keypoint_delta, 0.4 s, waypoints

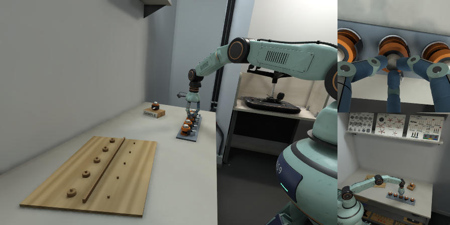R 170 311 1031, -1 100 1, 60 0 80, 13, tips 0 -18 146, 11 6 145, -11 6 144. Base. Camera 391, 2 29 96, 100 -9 0

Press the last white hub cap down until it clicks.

R498455496441501421559501578t500458500i543525501m456525502 B500500500
